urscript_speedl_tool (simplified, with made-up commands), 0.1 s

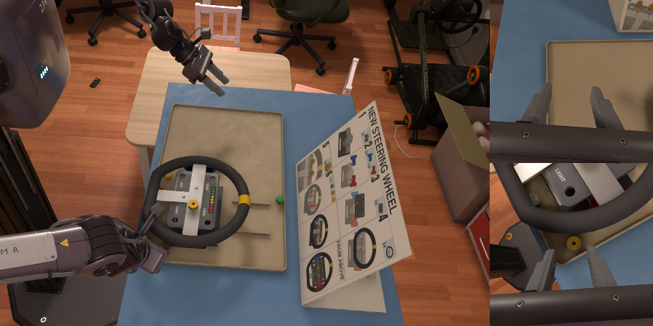R -140 837 469, 12 84 53, 89 15 -44, 39. L -4 787 976, 74 66 -14, -18 0 -98, 48. Base. Camera 919, 6 75 66, 100 -8 0

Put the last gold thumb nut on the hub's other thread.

right: speedl(in_tool([-0.036, 0.001, 0.107, -0.05, 0.13, -0.92]), a=5)
right: rq_move(165)
left: speedl(in_tool([0.000, 0.000, 0.000, 0.00, 0.00, 0.00]), a=5)
left: rq_move(144)
set_base([0.000, 0.000, 0.00])
